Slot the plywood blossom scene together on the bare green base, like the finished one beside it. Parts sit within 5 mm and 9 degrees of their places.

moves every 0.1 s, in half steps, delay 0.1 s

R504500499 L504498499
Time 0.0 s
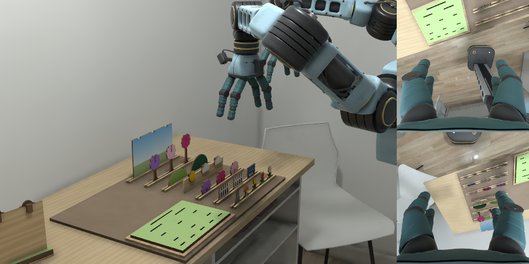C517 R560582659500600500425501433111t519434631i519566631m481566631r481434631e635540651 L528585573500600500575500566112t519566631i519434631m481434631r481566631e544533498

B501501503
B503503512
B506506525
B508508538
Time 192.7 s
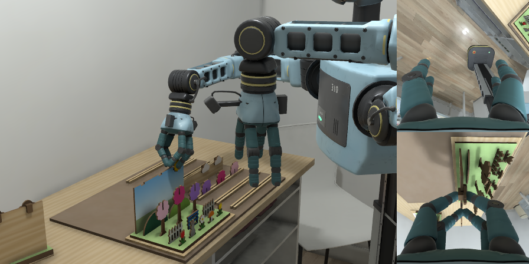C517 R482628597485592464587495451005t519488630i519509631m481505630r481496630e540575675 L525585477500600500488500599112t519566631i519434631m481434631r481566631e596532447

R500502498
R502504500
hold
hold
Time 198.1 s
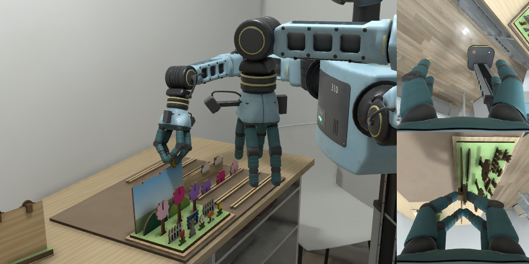C517 R481626598486592463587493451005t519487630i519509631m481505630r481496630e540574675 L525585477500600500488500599112t519566631i519434631m481434631r481566631e596532447

R504510499500500502500
R506510499
R512508498501500504500
R512506498
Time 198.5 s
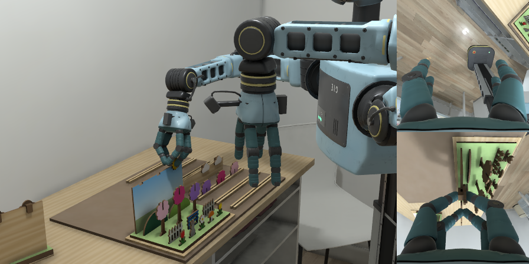C517 R481628597486592463587494451005t519487630i519509631m481505630r481496630e540575675 L525585477500600500488500599112t519566631i519434631m481434631r481566631e596532447

R512504498
R508502499502500502500
R504502497
R501502496
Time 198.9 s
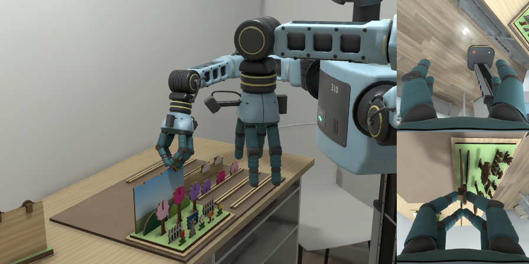C517 R482628597485592464587495451005t519487630i519509631m481505630r481496630e541575675 L525585477500600500488500599112t519566631i519434631m481434631r481566631e596532447

R499500496
R500500498
R502502500
hold
hold
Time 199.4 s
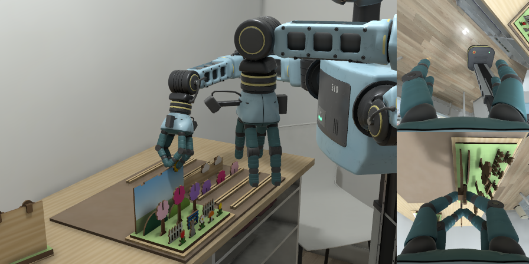C517 R482629597485592465587496451005t519487630i519509631m481505630r481496630e540575675 L525585477500600500488500599112t519566631i519434631m481434631r481566631e596532447

hold
hold
R502502500t500512495i500477487m500481488r500520488
R502504500t501500500i500500499m500499500r500499500
Rt500498500i500502500m500502500r500498500
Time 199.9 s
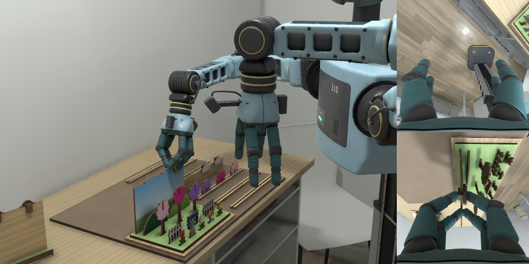C517 R482629597485592465587496451006t519487630i519509631m481506630r481496630e540575675 L525585477500600500488500599112t519566631i519434631m481434631r481566631e596532447

Rt500496500i500504500m500504500r500496500
Rt499490500i500511500m500514500r500486500
R502498502t499487500i500513499m500515500r500484500
R502488502t500494501i500509500
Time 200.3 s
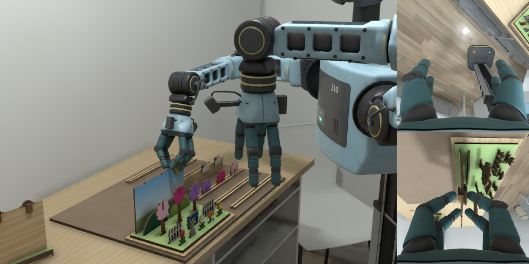C517 R482630597485592465587496451022t519479630i519517631m481514631r481486631e540575675 L525585477500600500488500599112t519566631i519434631m481434631r481566631e596532447

R502476502t500500501r500493500
R503462504
R506456513
R515460540m500501500
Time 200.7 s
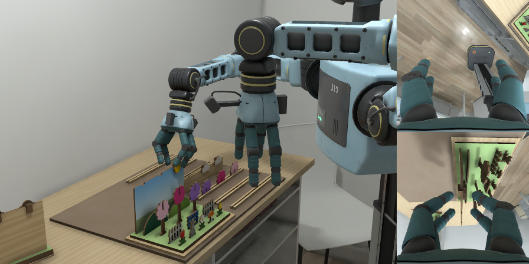C517 R482626597485592465587496451031t519476631i519524631m481523631r481477631e540575675 L525585477500600500488500599112t519566631i519434631m481434631r481566631e596532447

R526472571
R537486602
R542496623500502502500
R546506636502502502500
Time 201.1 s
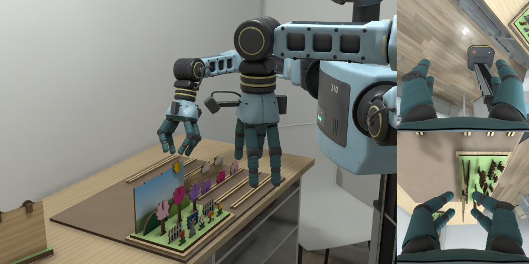C517 R486622608484592464587496451030t519477631i519524631m481523631r481477631e548573680 L525585477500600500488500599112t519566631i519434631m481434631r481566631e596532447

R547512640
R547520640504502501500
R548526638504502501500
R548538634
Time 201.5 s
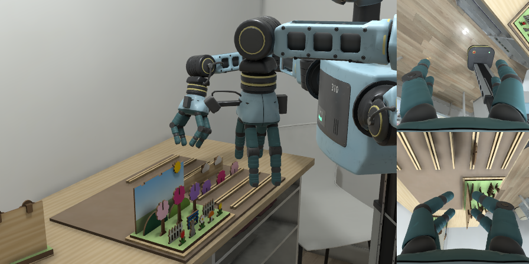C517 R493624629483592465586497450030t519477631i519524631m481523631r481477631e566572687 L525585477500600500488500599112t519566631i519434631m481434631r481566631e596532447

R545554627504502501500e591496510
R537576605504502501500e566500506
R529592580e539504502
R518588550
